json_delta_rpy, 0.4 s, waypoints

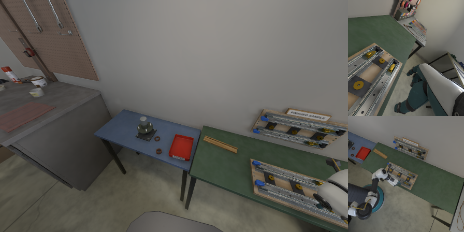R 307 -582 125, 0 0 -100, -18 -98 0, 58, tips 15 -3 124, 15 97 125, 6 43 74, -10 40 66, -21 39 60. Base. Camera 74 11 698, 75 16 -64, 20 -98 0

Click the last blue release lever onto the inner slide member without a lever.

{"arm": {"position": {"x": 3.2, "y": -7.6, "z": -3.6}, "grip": 0.42, "thumb": {"thumb_x": 0.0, "thumb_y": 13.0, "thumb_z": 0.0}, "index": {"index_x": 0.0, "index_y": -12.0, "index_z": 0.0}, "middle": {"middle_x": 0.0, "middle_y": 0.4, "middle_z": -0.3}, "ring": {"ring_x": 0.0, "ring_y": 0.0, "ring_z": 0.1}, "little": {"little_x": 0.1, "little_y": 0.2, "little_z": -0.4}}, "base": {"forward": 0.0, "left": -0.1, "turn_left": 0.0}}
